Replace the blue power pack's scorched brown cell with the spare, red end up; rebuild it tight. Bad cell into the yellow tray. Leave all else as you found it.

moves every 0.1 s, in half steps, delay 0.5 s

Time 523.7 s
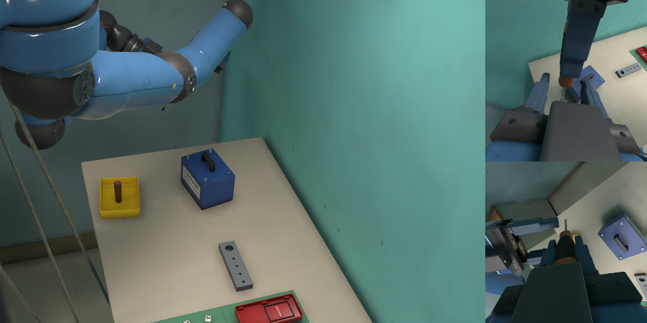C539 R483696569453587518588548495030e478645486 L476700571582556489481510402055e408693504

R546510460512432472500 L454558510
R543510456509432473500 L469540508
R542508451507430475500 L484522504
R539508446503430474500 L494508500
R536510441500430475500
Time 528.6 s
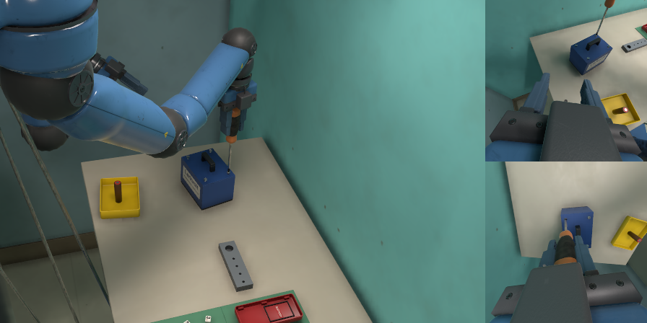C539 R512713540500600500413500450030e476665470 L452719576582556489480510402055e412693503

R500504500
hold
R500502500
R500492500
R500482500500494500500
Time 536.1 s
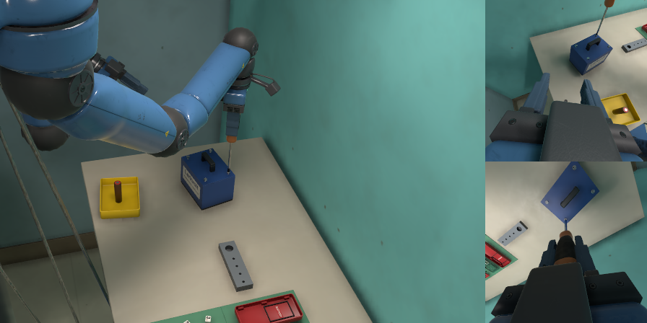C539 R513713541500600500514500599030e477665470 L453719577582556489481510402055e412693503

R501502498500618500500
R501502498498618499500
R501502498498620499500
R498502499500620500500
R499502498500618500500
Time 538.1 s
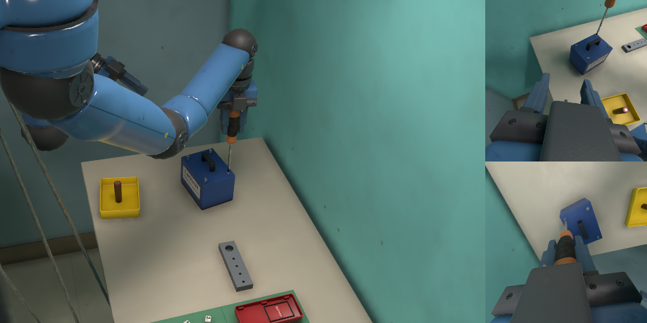C539 R512713540500600500401500486030e476666470 L453719576582556489480510402055e412693503

R500492500
R500482500500490500500
R500482500500450500500
R499492498500406500500
R499498498500386500500
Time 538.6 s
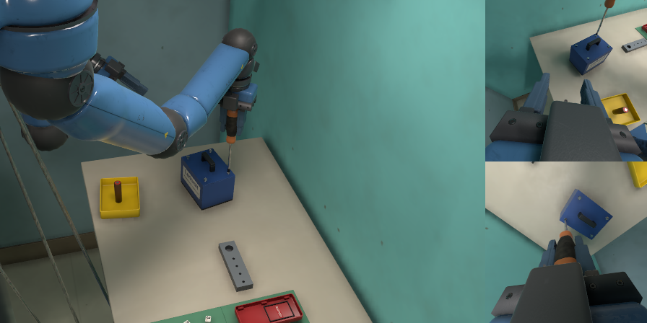C539 R512713541500600500404500528030e476665470 L453719576582556489481510402055e412693503

R501500498499382502500
R500498500499382502500
R500498500500382500500
R500498500500382500500
R501500498500382500500
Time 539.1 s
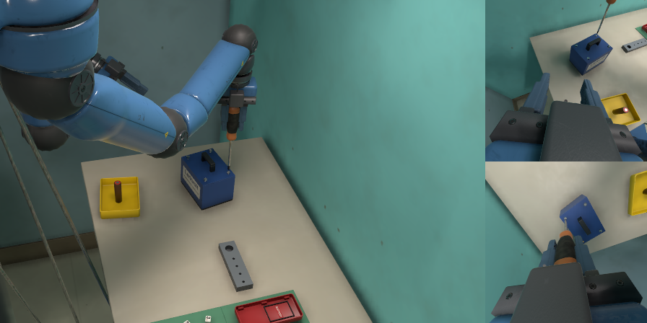C539 R512710540500600500402500481030e476665470 L453719577582556489480510402055e412693503

R501500498500380500500
R502500499500380500500
R502498501500382500500
R502498501500382500500
R500498500500382500500
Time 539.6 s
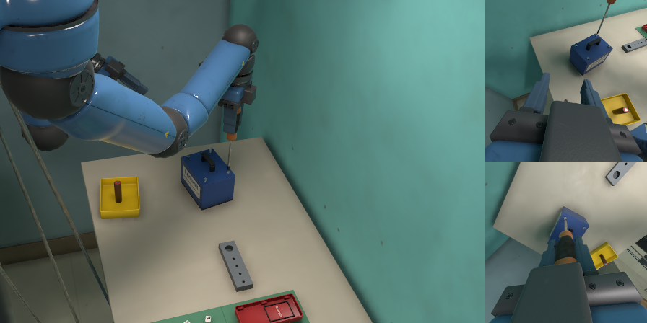C539 R512710540500600500474500403030e477665470 L453719577582556489480510402055e412693503

R500498500500382500500
R499500502500382500500
R499500502500382500500
R500498500500382500500
R500500500500382500500
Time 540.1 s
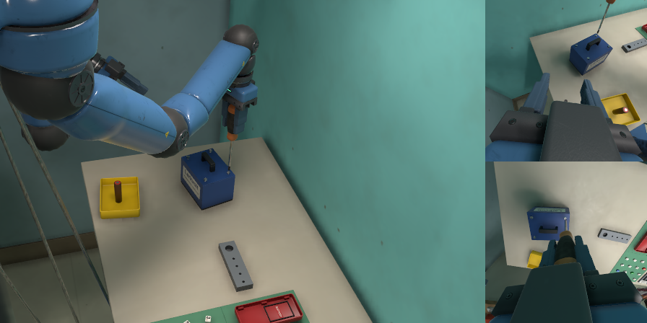C539 R513710540500600500576500435030e477665470 L453719577582556489480510402055e412693503

R500502500500382500500
R498502501500382500500
R498502501500380500500
R498504499500388500500
R500508500500432500500
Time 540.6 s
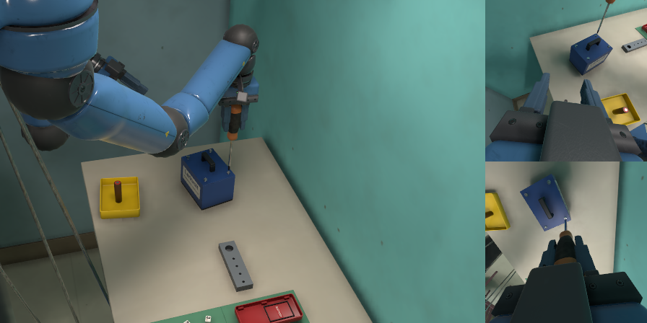C539 R513710540500600500592500539030e477665470 L453719577582556489480510402055e412693503

R500512500500484500500
R500508500500546500500
R501504498500594500500
R501502498500614500500
R501502498500618500500
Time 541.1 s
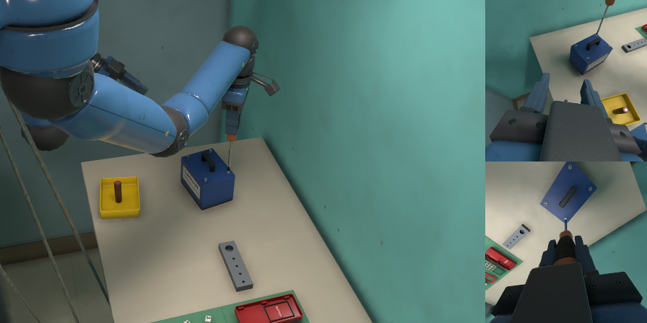C539 R513712541500600500511500599030e477665470 L453719577582556489480510402055e412693503

R501502498500620500500
R501502498500618500500
R501502498498618499500
R501502498498618499500
R499502498500618500500
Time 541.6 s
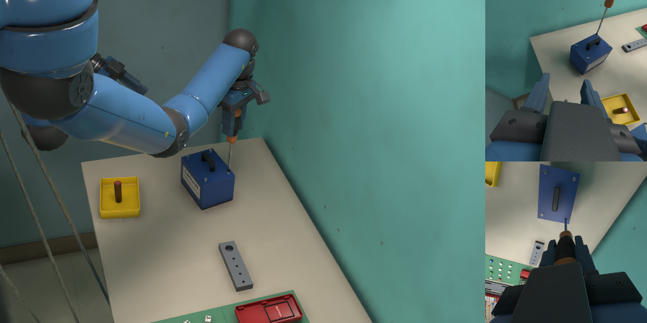C539 R513713541500600500570500572030e477665470 L453719576582556489481510402055e412693503

R499502498500618500500
R499502498500620500500
R499502498500618500500
R498502499500618500500
R498502499499618502500
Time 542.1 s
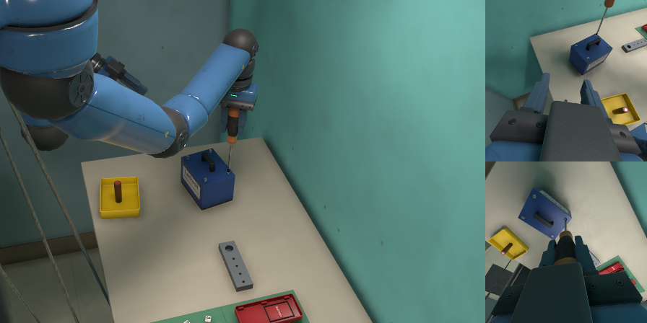C539 R513713540500600500595500469030e477665470 L453719577582556489481510402055e412693503

R498502499499618502500
R498502499499618502500
R498502499500618500500
R498502499500618500500
R498502499500620500500
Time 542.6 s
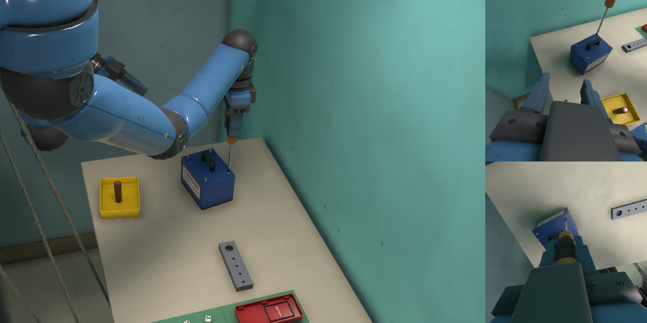C539 R513713540500600500513500401030e476666470 L453719576582556489480510402055e412693503

R500502500499618502500
R500502500499618502500
R500502500500610500500
R498502499500570500500
hold
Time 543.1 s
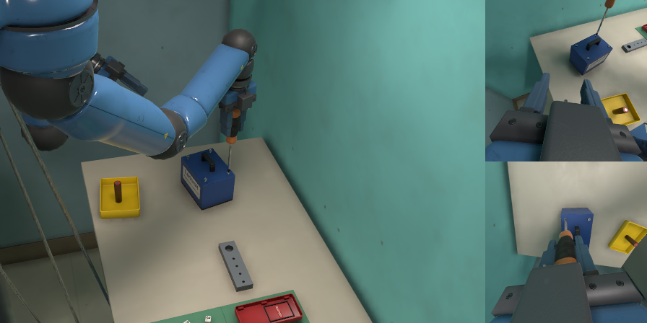C539 R512713540500600500417500445030e476666470 L453719576582556489480510402055e412693503

R500502500
hold
R500500500
R500492500
R500482500500492500500
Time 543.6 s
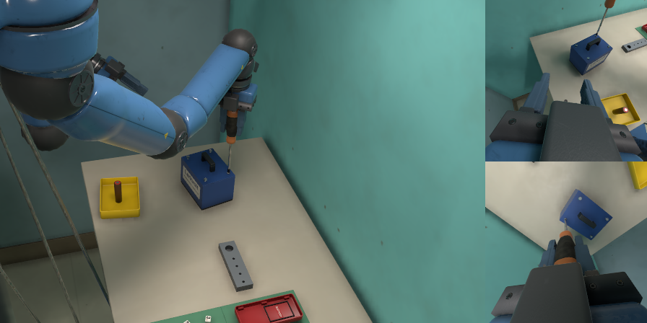C539 R512713540500600500404500528030e476666470 L453719576582556489480510402055e412693503

R500482500500450500500
R498492499500406500500
R498498499500386500500
R501498498500382500500
R501498498500382500500
R501500498500382500500
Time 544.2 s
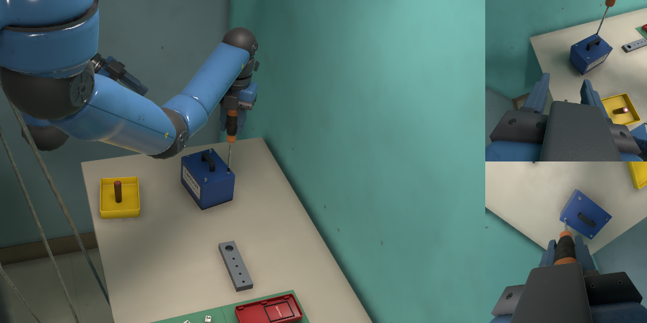C539 R512711540500600500403500526030e476666470 L453719577582556489480510402055e412693503

R500500500500382500500
R500498500500382500500
R500498500500382500500
R502500499500382500500
R502500499498382499500
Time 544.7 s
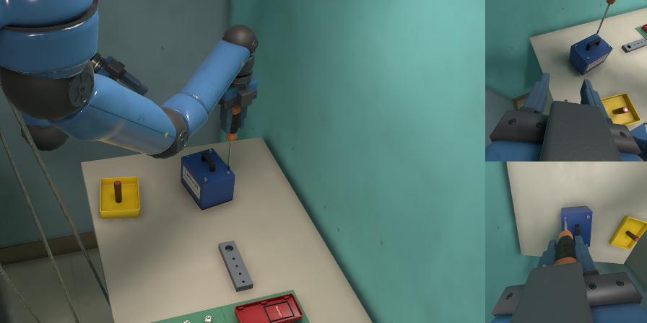C539 R512710540500600500427500432030e476665470 L453719577582556489480510402055e412693503

R500498500498382499500
R499498502500380500500
R500498500500382500500
R500498500500382500500
R500500500500382500500
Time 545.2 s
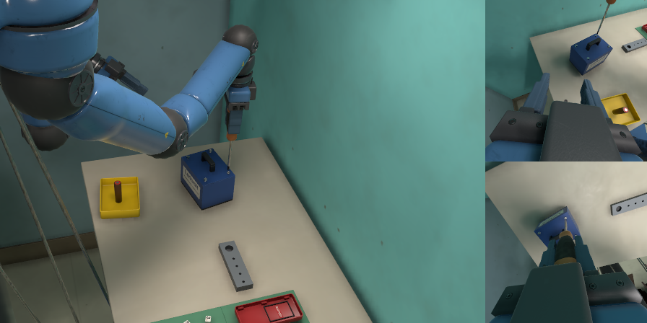C539 R513711540500600500529500404030e477665470 L453719577582556489480510402055e412693503

R500500500500382500500
R500500500500382500500
R499502502500380500500
R499502502500382500500
R500502500500382500500
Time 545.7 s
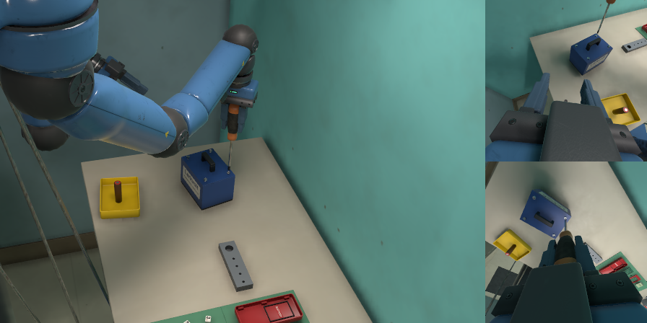C539 R513710540500600500599500485030e477665470 L453719577582556489480510402055e412693503

R498504499500390500500
R498510499500432500500
R500512500500484500500
R500508500500544500500
R501502498500594500500
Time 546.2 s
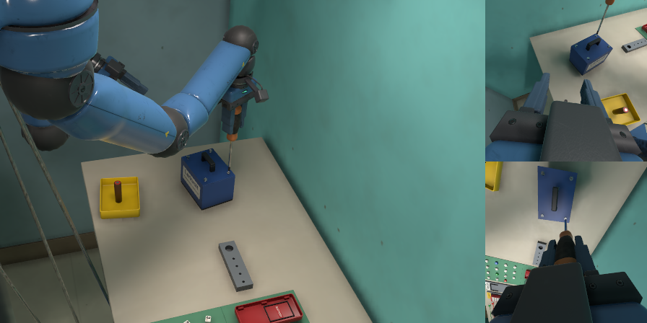C539 R513711541500600500557500582030e477665470 L453719577582556489480510402055e412693503

R501502498500616500500
R501502498500618500500
R501502498500618500500
R501502498498618499500
R501502498498618499500
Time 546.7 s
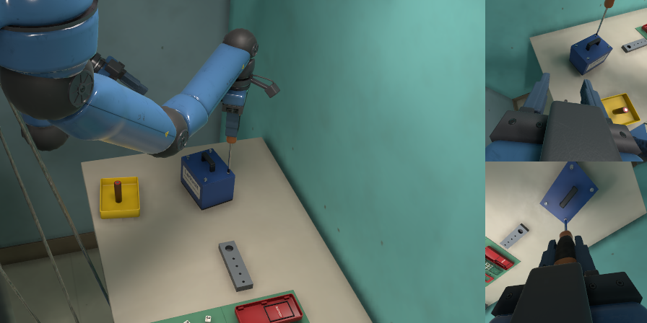C539 R513713541500600500523500597030e477665470 L453719576582556489481510402055e412693503

R501502498500618500500
R501502498500618500500
R499502498500620500500
R499502498498618499500
R498502499498618499500
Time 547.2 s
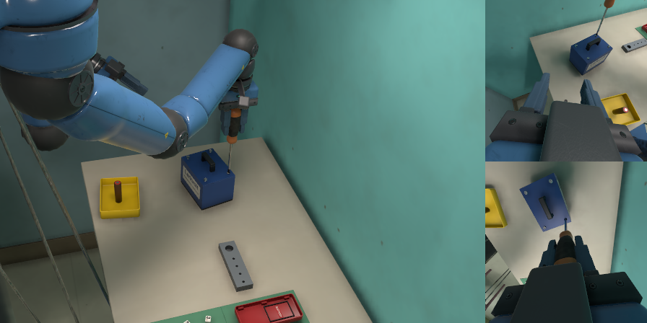C539 R513713540500600500597500524030e477665470 L453719576582556489481510402055e412693503

R498502499500618500500
R499502498500618500500
R499502498500618500500
R498502499499618502500
R500502500499618502500
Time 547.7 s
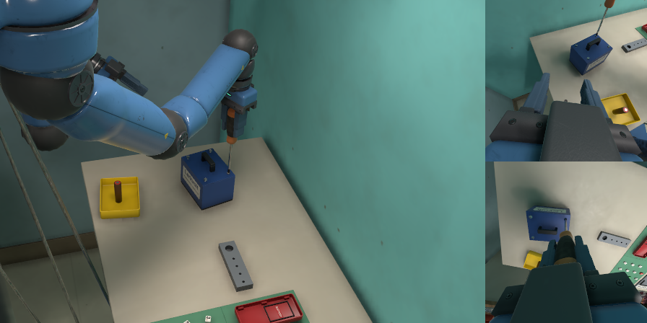C539 R513713540500600500564500423030e476666470 L453719576582556489481510402055e412693503

R498502499499618502500
R498502499500620500500
R498502501500618500500
R499502502500618500500
R500502500500610500500
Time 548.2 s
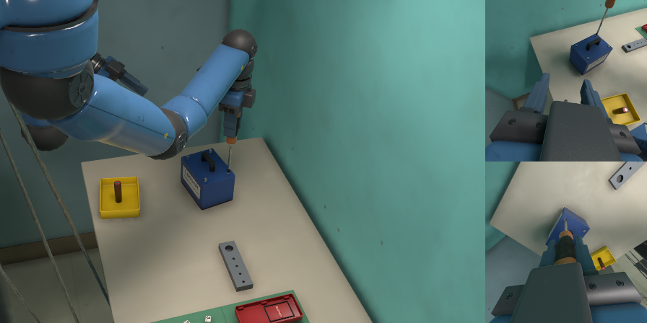C539 R512713540500600500459500409030e476666470 L453719576582556489480510402055e412693503

R500502500500568500500
R500502500499524502500
hold
R500502500500500500500
hold
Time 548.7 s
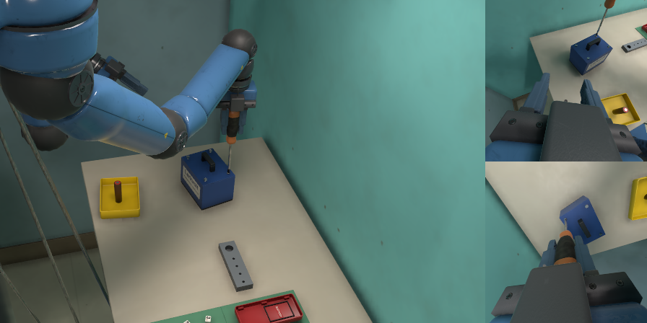C539 R512713540500600500400500497030e476666470 L453719576582556489480510402055e412693503

R498500499
R498492499
R500482500500490500500
R500482500499450502500
R501492498499406502500
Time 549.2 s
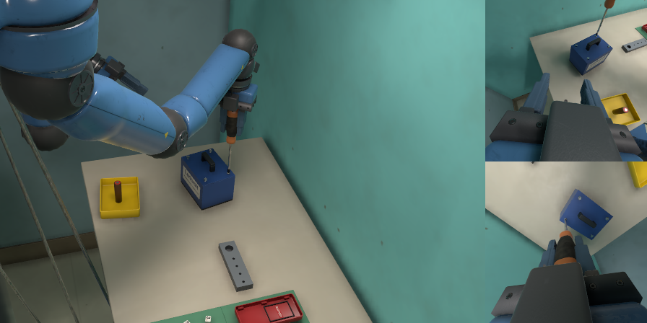C539 R512713541500600500404500528030e476665470 L453719576582556489481510402055e412693503

R501498498500386500500
R500498500500382500500
R500498500500382500500
R501500498500382500500
R501500498500382500500
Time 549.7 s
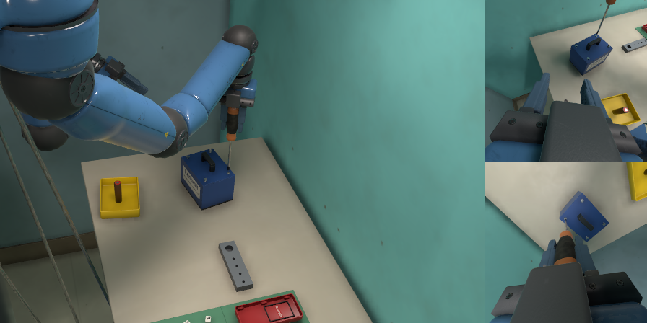C539 R512711540500600500400500502030e477665470 L453719577582556489480510402055e412693503

R501498498500382500500
R500498500500382500500
R500500500500382500500
R500500500500382500500
R502498501500382500500
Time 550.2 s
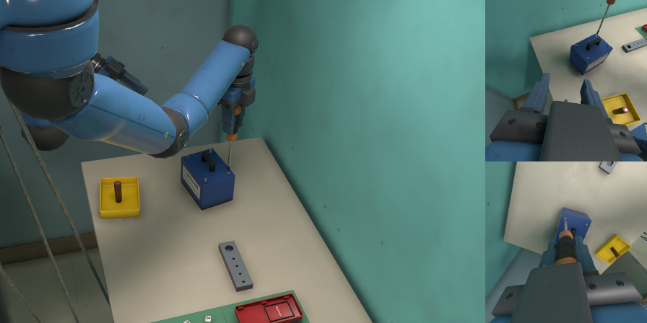C539 R512711540500600500454500411030e477665470 L453719577582556489480510402055e412693503

R502498501500382500500
R500498500500382500500
R500500500498382499500
R500500500498380499500
R499498502500380500500
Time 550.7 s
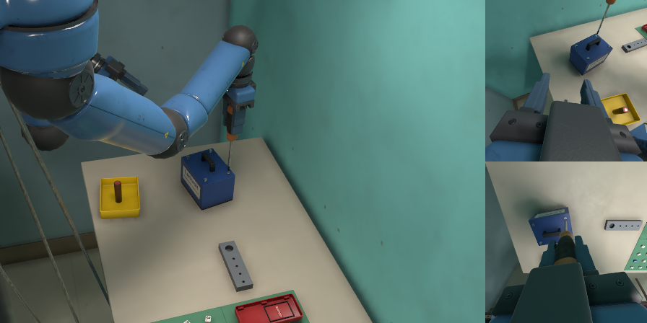C539 R513711540500600500559500419030e476666470 L453719577582556489480510402055e412693503

R499500502500382500500
R500502500500382500500
R498502499500382500500
R498502499500382500500
R498504501500390500500
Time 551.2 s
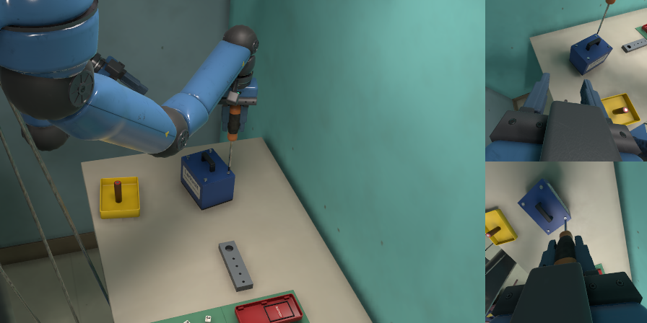C539 R513711540500600500598500519030e477665470 L453719577582556489480510402055e412693503

R500508500500432500500
R500512500500484500500
R501508498500544500500
R501504498500590500500
R501502498500610500500
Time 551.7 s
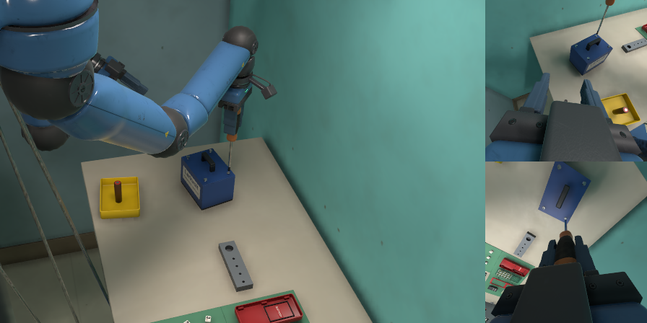C539 R513712541500600500527500596030e477665470 L453719577582556489480510402055e412693503

R501502498500614500500
R501502498500616500500
R501502498500616500500
R501502498500614500500
R501502498500614500500
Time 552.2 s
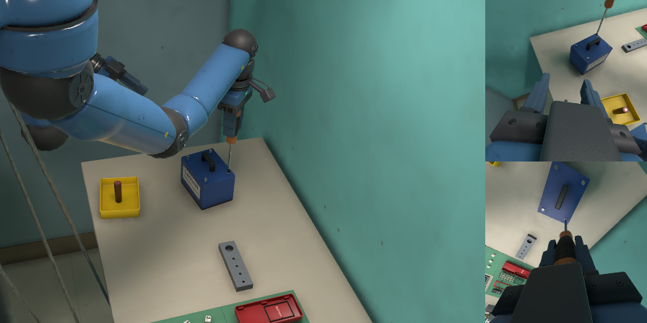C539 R513713541500600500541500591030e477665470 L453719576582556489481510402055e412693503

R501502498498614499500
R501502498498614499500
R499502498500614500500
R499502498500614500500
R499502498500614500500
